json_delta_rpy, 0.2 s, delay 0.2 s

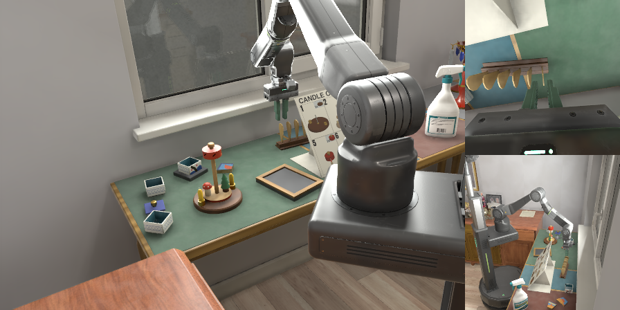R 409 -574 123, 5 -5 -100, 74 67 0, 16. Base. Camera 30 753 645, 36 -83 -43, -93 -36 -9

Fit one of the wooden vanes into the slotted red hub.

{"arm": {"position": {"x": 0.5, "y": -0.6, "z": -14.9}}}
